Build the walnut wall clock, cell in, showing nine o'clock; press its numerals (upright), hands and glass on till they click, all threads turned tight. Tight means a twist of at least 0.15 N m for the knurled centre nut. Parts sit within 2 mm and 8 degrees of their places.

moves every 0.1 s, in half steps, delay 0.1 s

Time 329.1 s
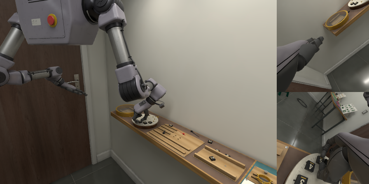C516 R501613463488598518406495466006t515531609i522558610m505545563r488543556l472540551e493543399 L380594510500600500417500444029t556396575i530357596m505347602r480355597l456377585e334534423

hold
R500500500
hold
hold
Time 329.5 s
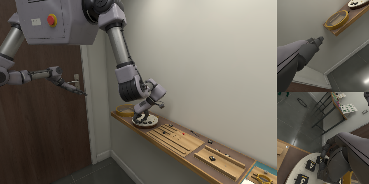C516 R501613463488598518406495466006t515531609i522557610m505545563r488543556l472540551e493543399 L380594510500600500417500444029t556396575i530357596m505347602r480355597l456377585e334534423

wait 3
Rt502506498i500494497
Rt501502499i500498499
Rt500499500i500501500
hold
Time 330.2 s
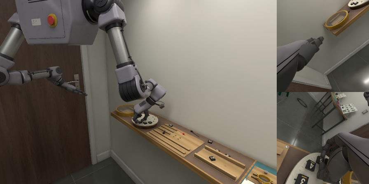C516 R501613463488598518406495466007t515530609i522558610m505545563r488543556l472540551e493543399 L380594510500600500417500444029t556396575i530357596m505347602r480355597l456377585e334534423

Rt500498500i500502500
Rt500497500i501505500m500499504r500499503l500499503
Rt500494500i501508500m500499506r500499505l500499504
Ri501508500m500500506r500499505l500499504
Rt500498500m500500506r500499506l500499504
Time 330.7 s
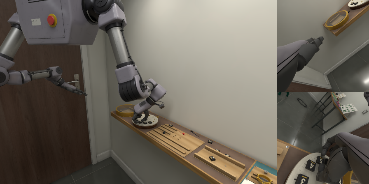C516 R501613463488598518406495466015t515525608i523566610m505544568r488542560l473539555e493543399 L380594510500600500417500444029t556396575i530357596m505347602r480355597l456377585e334534423

Rm500499505r500499505l500499504
R500496500m500499504r500499504
R500480500l500499502
R500462500
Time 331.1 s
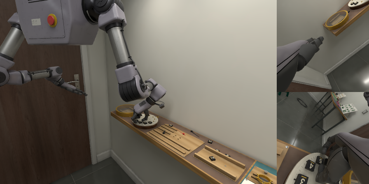C516 R501612463488598518406495466016t515525608i523568610m505543574r489540565l473538559e494543398 L380594510500600500417500444029t556396575i530357596m505347602r480355597l456377585e334534423

R500444500
R500436500
R500444500
R500460500
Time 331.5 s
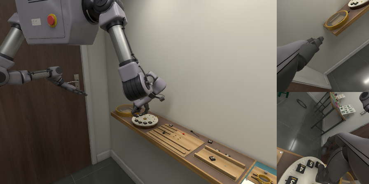C516 R501600463488598518406495466016t515525608i523568610m505543574r489540566l473537559e499540393 L380594510500600500417500444029t556396575i530357596m505347602r480355597l456377585e334533423

R500480500
hold
hold
hold
B498496500
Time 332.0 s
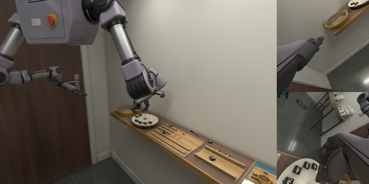C516 R501597463488598518406495466016t515525608i523568610m505543574r489540566l473537559e501539392 L380594510500600500417500444029t556396575i530357596m505347602r480355597l456377585e334534423

B492486500
B484472499
B477460499
B473452498
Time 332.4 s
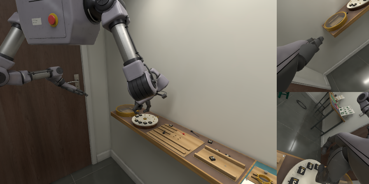C516 R504597459488598518406495466016t515525608i523568610m505543574r489540566l473537559e505539388 L384593506500600500417500444029t556396575i530357596m505347602r480355597l456377585e338534418

B472450498
B473451498
R500500500 B477460499
B484472500
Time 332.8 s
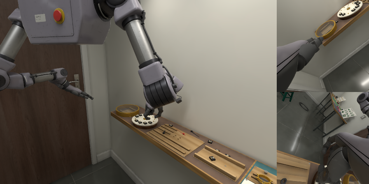C516 R522597437488598518406495467016t515525608i523568610m505543574r489540566l473537559e522539365 L401594485500600500417500444029t556396575i530357596m505347602r480355597l456377585e356534397

B492486500
hold
hold
hold
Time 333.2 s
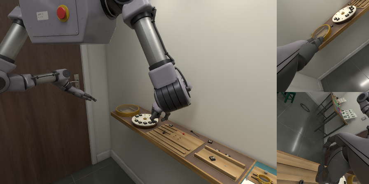C516 R525597433488598518406495467016t515525608i523568610m505543574r489540566l473537559e525539362 L405594480500600500417500445029t556396575i530357596m505347602r480355597l456377585e358534394

hold
hold
hold
R520504489500506500500
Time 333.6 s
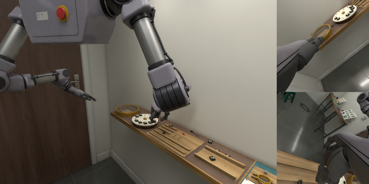C516 R525597433488598518406495467016t515525608i523568610m505543574r489540566l473537559e525539362 L405594481500600500417500445029t556396575i530357596m505347602r480355597l456377585e358534394

R542508476498514501500
R572514457498528501500
R589518450499540503500
R603522441497552503500
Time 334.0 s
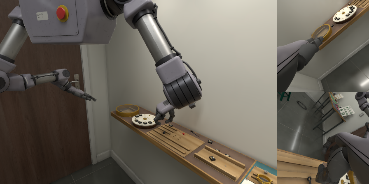C516 R533599429490598518403494477016t515525608i523568610m505543574r489540566l473537559e534531357 L405594481500600500417500445029t556396575i530357596m505347602r480355597l456377585e358533394

R610522439496564501500
R612522438496570501500
R612522438496574501500
R616522437496576501500
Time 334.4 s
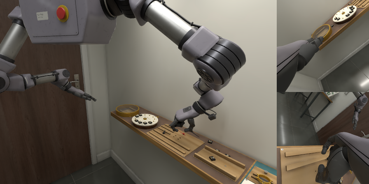C516 R555604417496598519402492519016t515525608i523568610m505543574r489540566l473537559e552510349 L405594481500600500417500445029t556396575i530357596m505347602r480355597l456377585e358533394

R616522437496574499500
R614524437496568499500
R609526441497560499500
R598528453498548501500
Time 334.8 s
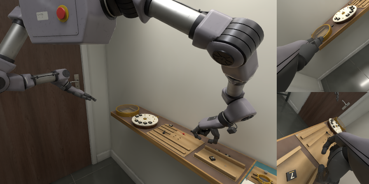C516 R583609402505599515428494570016t515525608i523568610m505543574r489540566l473537559e558502349 L405594481500600500417500445029t556396575i530357596m505347602r480355597l456377585e358533394

R587532463498536501500
R559534481499522498500
R534532495499510498500
R514522504
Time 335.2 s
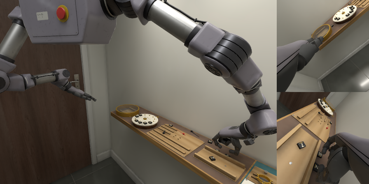C516 R598614396508599513446494584016t515525608i523568610m505543574r489540566l473537559e557510355 L405594481500600500417500445029t556396575i530357596m505347602r480355597l456377585e358534394

hold
hold
hold
hold
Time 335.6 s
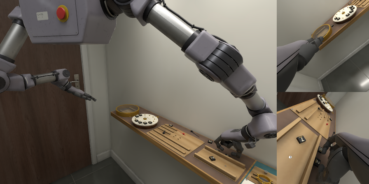C516 R600617396509599512447494584016t515525608i523568610m505543574r489540566l473537559e556514359 L405594481500600500417500445029t556396575i530357596m505347602r480355597l456377585e358534394

hold
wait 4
R498502501499500503500
R500506500
R500510500
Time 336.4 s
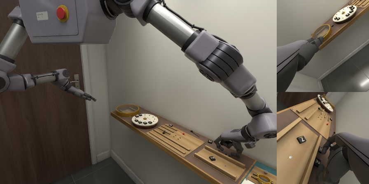C516 R600617396508599512447494584016t515525608i523568610m505543574r489540566l473537559e556515360 L405594481500600500417500445029t556396575i530357596m505347602r480355597l456377585e358534394

R500512500
R500512500
R500512500
R500510500
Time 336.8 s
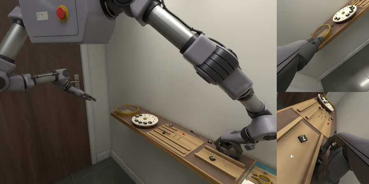C516 R600619396508599512447494584016t515525608i523568610m505543574r489540566l473537559e556516363 L405594481500600500417500445029t556396575i530357596m505347602r480355597l456377585e358534394

R500510500
hold
R500504500
hold
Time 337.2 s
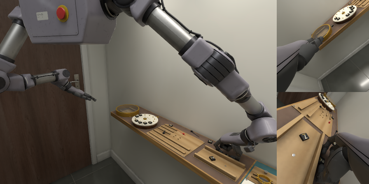C516 R600621396508599512447494584016t515525608i523568610m505543574r489540566l473537559e555518366 L405594481500600500417500445029t556396575i530357596m505347602r480355597l456377585e358534394

hold
hold
hold
hold
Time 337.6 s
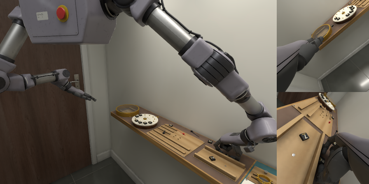C516 R600621396508599512447494584016t515525608i523568610m505543574r489540566l473537559e555518366 L405594481500600500417500445029t556396575i530357596m505347602r480355597l456377585e358534394

R501500497
hold
hold
hold
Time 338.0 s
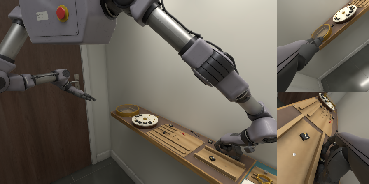C516 R600621396508599512447494584016t515525608i523568610m505543574r489540566l473537559e555518366 L405594481500600500417500445029t556396575i530357596m505347602r480355597l456377585e358534394

Rt500503500i500497500
Rt500505500i499495500
hold
Ri499495500
Ri499495500
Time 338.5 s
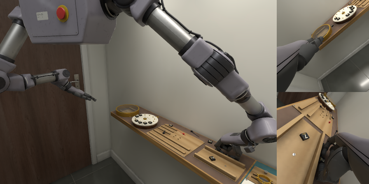C516 R600621396508599512447494584009t515529609i522563610m505543574r489540566l473537559e555518366 L405594481500600500417500445029t556396575i530357596m505347602r480355597l456377585e358534394

Rt500502500i499495500
Rt500499499i500499499
Rt501502498i500498498m500500499r500500499l500500499
Rt501505497i499495496m500500497r500500497l500500497
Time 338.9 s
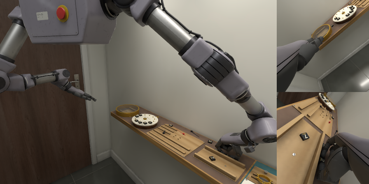C516 R600621396508599512447494584007t515529609i522560610m505543574r489540566l473537559e555518366 L405594481500600500417500445029t556396575i530357596m505347602r480355597l456377585e358534394

Rt501507498
Rt501505499i500495499m500500497r500500497l500500497
Rm500500497r500500497l500500498
Rt501506498m500500497l500500498
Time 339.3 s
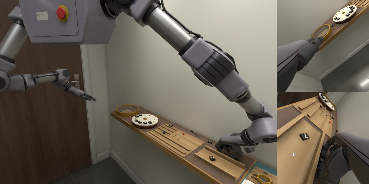C516 R600621396508599512447494584007t515530608i522559609m505544570r489540562l473537556e555518366 L405594481500600500417500445029t556396575i530357596m505347602r480355597l456377585e358533394

Ri499494497m500500497r500500497l500501498
hold
R500498500m500500497r500501498l500501498
R500488500
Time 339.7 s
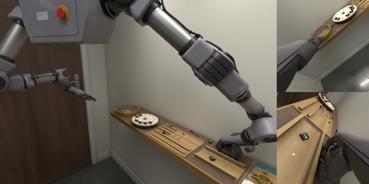C516 R600621396508599512447494584007t515530608i522559609m505544567r489540559l473538554e555518366 L405594481500600500417500445029t556396575i530357596m505347602r480355597l456377585e358534394

R492476502
R474464511t502508497i500493497m500501498r500501499l500501499
R448464528500502500500
R424476557502504499500
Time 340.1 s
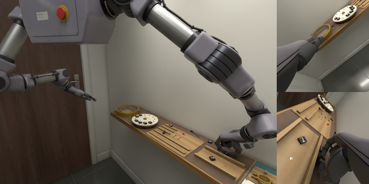C516 R596616397508599511447495585007t515530608i522559609m505544564r488542558l472539552e556509353 L405594481500600500417500445029t556396575i530357596m505347602r480355597l456377585e358534394

R409488582503506501500i500492496r500501498l500501499
R401494598503508501500
R403496597501510502500
R404496599503510501500
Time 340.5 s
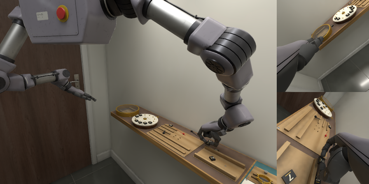C516 R578613414508599511451495587007t515530608i522559610m505545563r488543556l472540551e551509346 L405594481500600500417500445029t556396575i530357596m505347602r480355597l456377585e358534394

R403496601502512499500
R405496601502512499500
R405494601502514499500
R408496598500512500500
